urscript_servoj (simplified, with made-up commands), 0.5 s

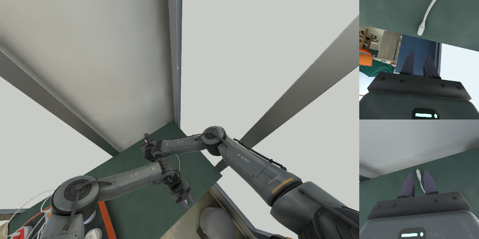R joints 64 7 -110 62 -15 -48 -60, 650 0 888, 76 4 -64, 5 -100 0, 26. L joints 74 -2 -124 85 -45 32 14, 203 -84 899, -70 -18 -69, 25 -97 1, 26. Torso joints 548. Base. Camera 225 -36 1671, 51 -27 -82, -46 -89 0
right: servoj([1.1108, 0.1172, -1.9122, 1.0837, -0.2611, -0.8350, -1.0556])
right: rq_move(183)
left: servoj([1.2911, -0.0385, -2.1613, 1.4767, -0.7914, 0.5616, 0.2398])
left: rq_move(184)
set_torso([0.548])
set_base([0.000, 0.000, 0.0000])

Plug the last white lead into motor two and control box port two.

right: servoj([1.1100, 0.1138, -1.9113, 1.0823, -0.2620, -0.8371, -1.0553])
left: servoj([1.2912, -0.0355, -2.1618, 1.4791, -0.7913, 0.5601, 0.2400])
set_base([0.000, 0.000, -0.0029])
